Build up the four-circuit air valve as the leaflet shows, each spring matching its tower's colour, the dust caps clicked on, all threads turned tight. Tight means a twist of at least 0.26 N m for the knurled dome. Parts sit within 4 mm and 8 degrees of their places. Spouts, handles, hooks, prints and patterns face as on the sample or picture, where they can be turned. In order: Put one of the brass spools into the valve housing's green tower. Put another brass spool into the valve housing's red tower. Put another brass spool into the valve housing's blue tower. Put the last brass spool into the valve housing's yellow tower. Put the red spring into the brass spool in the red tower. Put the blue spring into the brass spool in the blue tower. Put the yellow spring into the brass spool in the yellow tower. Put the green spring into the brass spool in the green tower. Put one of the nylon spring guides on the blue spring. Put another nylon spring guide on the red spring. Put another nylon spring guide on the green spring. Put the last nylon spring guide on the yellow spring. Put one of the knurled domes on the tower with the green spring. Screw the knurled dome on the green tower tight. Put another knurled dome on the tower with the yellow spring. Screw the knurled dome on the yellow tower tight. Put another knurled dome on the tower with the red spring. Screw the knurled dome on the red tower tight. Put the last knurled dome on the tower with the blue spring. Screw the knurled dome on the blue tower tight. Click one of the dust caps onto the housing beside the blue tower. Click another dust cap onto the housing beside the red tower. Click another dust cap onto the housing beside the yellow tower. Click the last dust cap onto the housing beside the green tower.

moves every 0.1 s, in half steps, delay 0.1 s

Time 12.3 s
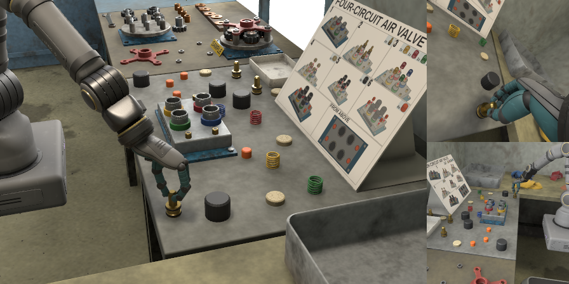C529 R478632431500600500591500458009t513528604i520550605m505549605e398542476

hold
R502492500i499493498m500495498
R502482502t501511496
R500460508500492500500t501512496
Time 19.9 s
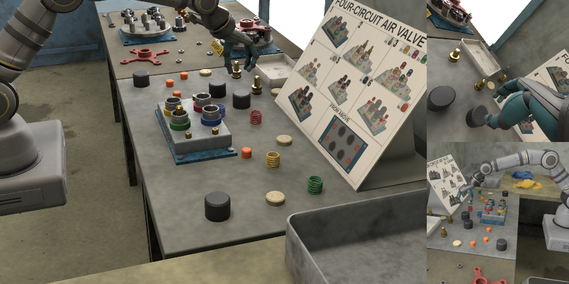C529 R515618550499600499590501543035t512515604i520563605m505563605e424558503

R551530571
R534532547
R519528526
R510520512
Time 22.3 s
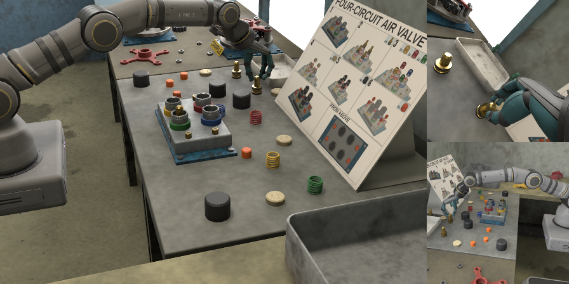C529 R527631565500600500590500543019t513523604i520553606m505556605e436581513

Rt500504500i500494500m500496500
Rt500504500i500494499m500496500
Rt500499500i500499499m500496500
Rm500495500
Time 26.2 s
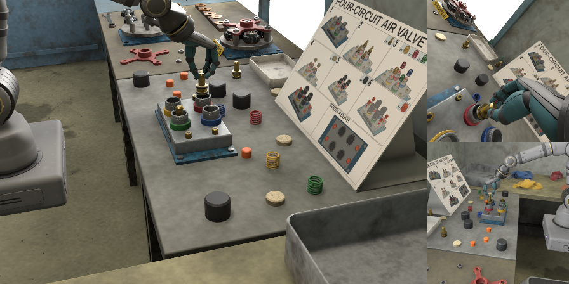C529 R491611521500600500591500542008t512527604i521548605m505547605e396541487

R505506505
R506510503
R502512502
R502514500
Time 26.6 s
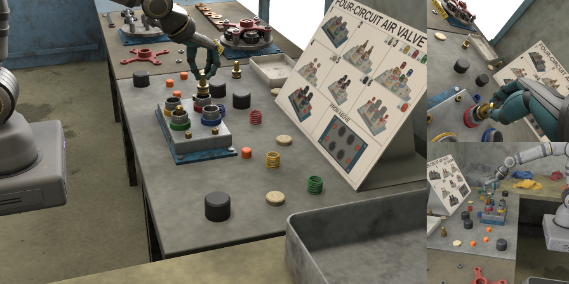C529 R491612522500600500591500542008t512527604i521548605m505547605e397541487

R500514500
R500512498
R500512498
R502514498
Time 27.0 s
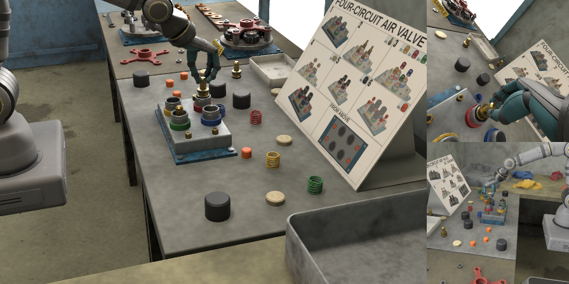C529 R491614522500600500591500542008t512527604i521548605m505547605e398542488

R502516500t501512496m500496498
R502516500
R502516500
R500516498
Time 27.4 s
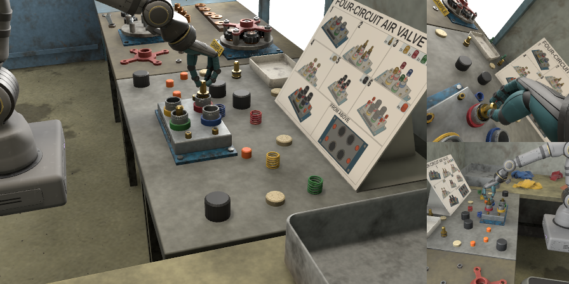C529 R491617522500600500591500542008t512527604i521548605m505548605e399542488

R500516498
R502516498
R502514500
R502514500
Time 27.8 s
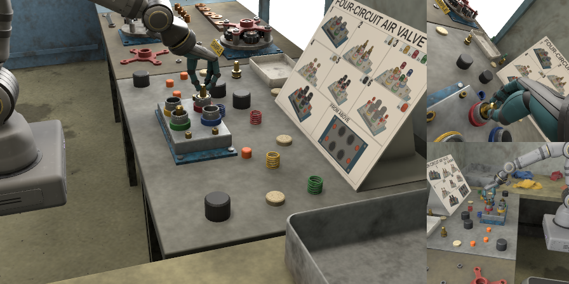C529 R491619522500600500591500542008t512527604i521548605m506548605e399542488

R502516500
R502516500
R502514500
Rt503512497
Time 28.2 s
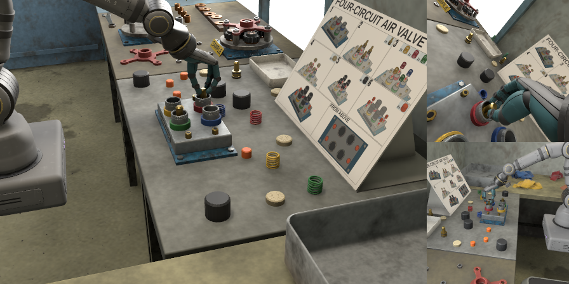C529 R491621522500600500591500542008t511527604i521547605m506548605e400542488

hold
hold
R502504500500498500500t502507498i499496498m500498499
R502500500500496500500t500501500i500499500m500499500
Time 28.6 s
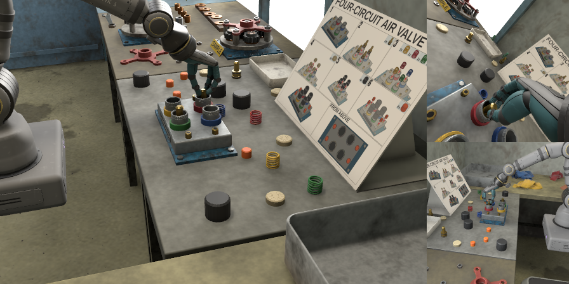C529 R491622522500600500591500542008t511526604i520547605m506547604e401542488

Rt500499500i500501500m500501500
Rt500499500i500502500m500502500
Rt500499500i500503500m500503500
Rt500498499i500503500m500504500
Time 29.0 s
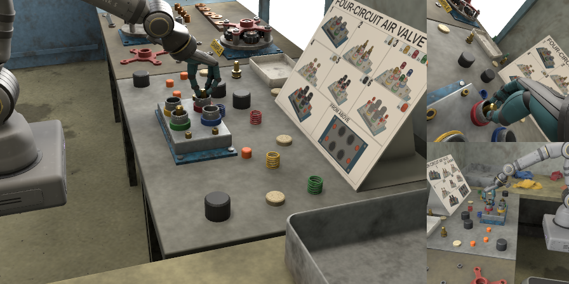C529 R491622522500600500590500544012t511523605i520548605m506548604e401542488

Rt501495499i500508500m500508500
Rm500507501
R500496500t501496501i500507501m500506501
R498492498t501494501i500508501m500508501
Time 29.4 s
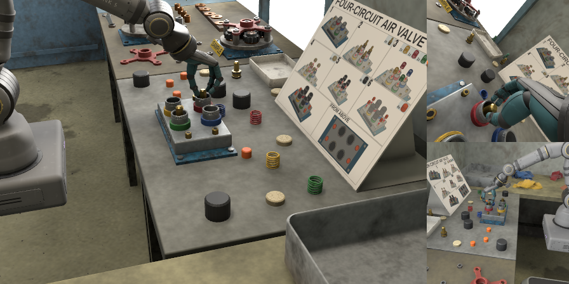C529 R491622522500600500590500544023t512520604i520555605m506555605e401542488

R504482503t501496500
R511472508t501498500m500504500
R528468526
R550474546500504500500
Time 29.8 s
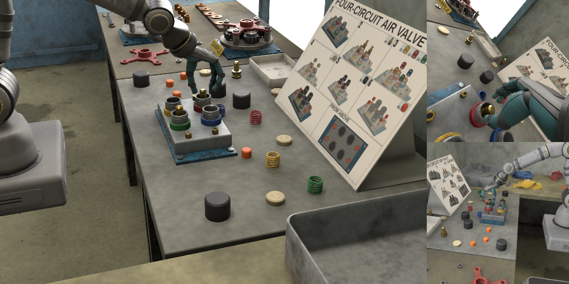C529 R492619522500600500590500544035t513515604i521562606m506563606e400542488

R571484567500508500500
R584496581500514500500
R591504589502518500500
R594508594500518498500
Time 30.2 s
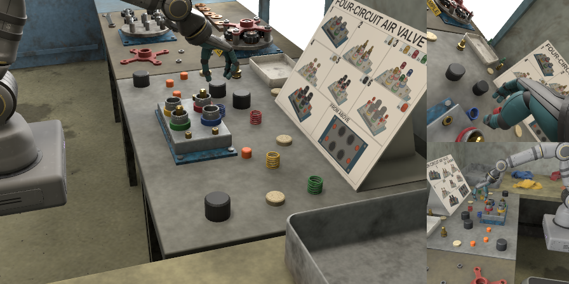C529 R502616532499600500592501540035t513515605i521563606m506563605e409546493

R596512594500518498500
R594516594500518498500
R587522586500520498500
R575528576500518498500
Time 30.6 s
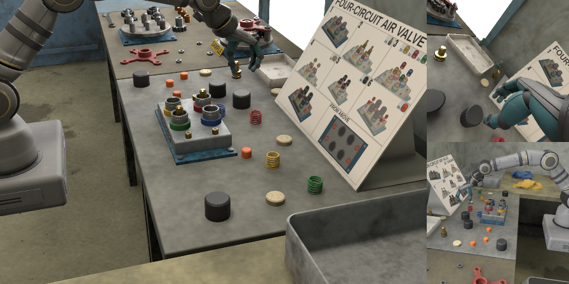C529 R518618548499600500595501530035t513515605i521563606m506563605e424559505

R556534558500516498500
R538536538502514498500
R521530520502510498500
R511518508
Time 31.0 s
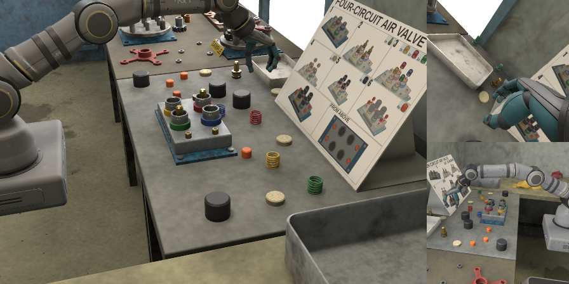C529 R528623559499600500598501520035t513515605i521563606m506563605e434579514

R506510503
hold
hold
R500498498
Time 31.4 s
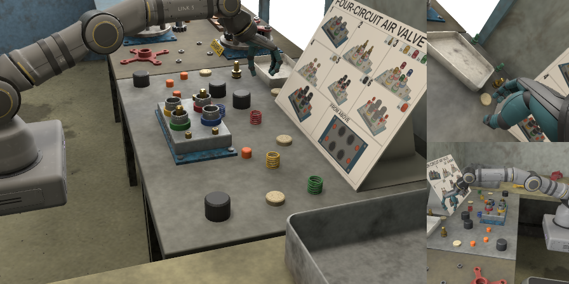C529 R530626560500600500598500518035t513515605i521563606m506563605e436583515

hold
hold
B501500500
B509500500
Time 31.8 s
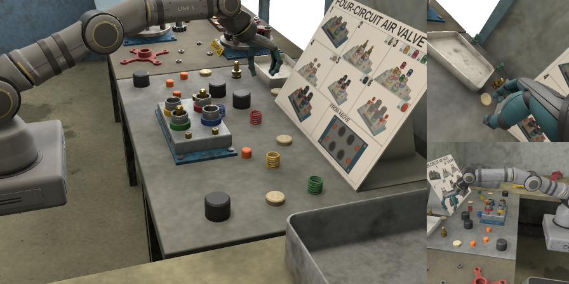C529 R530626560500600500598500518035t513515605i521563606m506563605e436583515

B524499500
B540497500
B549497500
B550497500
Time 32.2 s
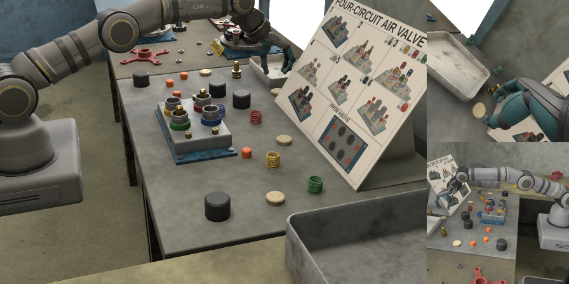C529 R542626563500600500598500518035t513515605i521563606m506563605e445583517

B543498500
B531498500
B514499500
hold
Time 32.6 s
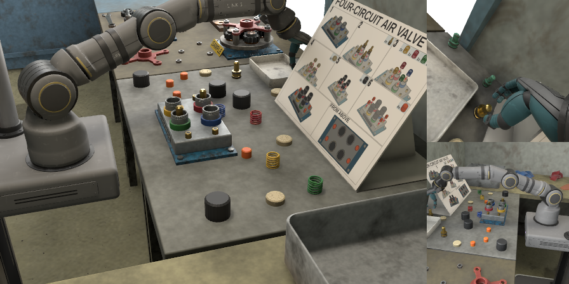C529 R559626566499600500598501518035t513515605i521563606m506563605e463583521

hold
hold
hold
hold
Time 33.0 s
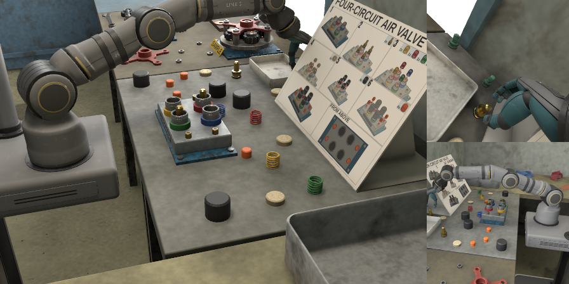C529 R558626566500600500598500518035t513515605i521563606m506563605e464583521

hold
R506508499t500503500i499496500m500497500
R510518500t500506500i499493500m500494500
R508526500t500506500
R504526499t500505500i500493500m500494500
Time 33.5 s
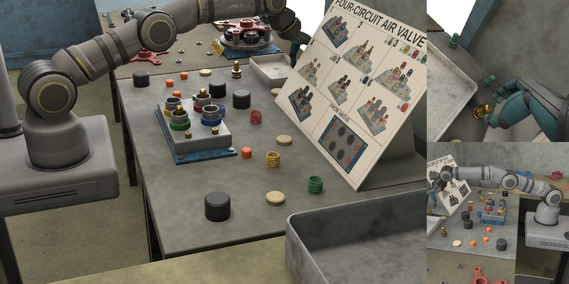C529 R558627566500600500598500518030t513517605i520559606m506560606e464585521

R502520498t500504500i500493500m500494500
R500514498t500504500i500493500m500494500
R500508500t500504500i500493500m500494500
Rt500504500i500493500m500494500
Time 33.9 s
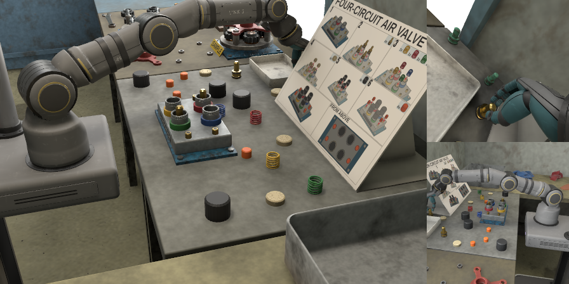C529 R559631566500600500598500518016t513523605i520551606m506553606e465587521

Rt500505500m500494500
R500500498t500502499i500496498m500499499
Rt500507498i499495498m499497498
Rt501513496i498493497m499495497
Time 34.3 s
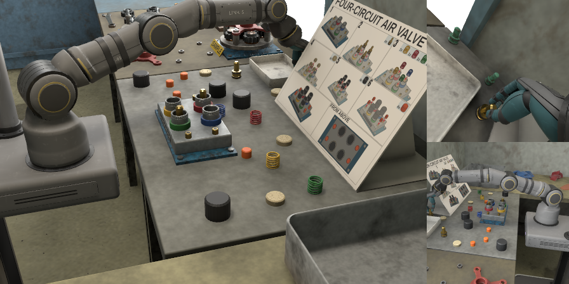C529 R559631566500600500598500518010t513524605i520546606m506548606e465586521

Rt501515495i498492497m499494497
hold
Rm500494497
Ri498491497
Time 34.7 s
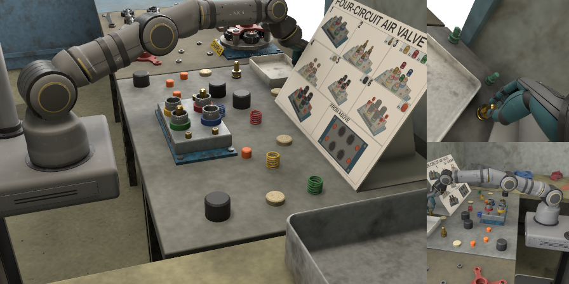C529 R559632566500600500598500518008t513526604i520546606m505548605e465587521

hold
hold
R498498498
hold
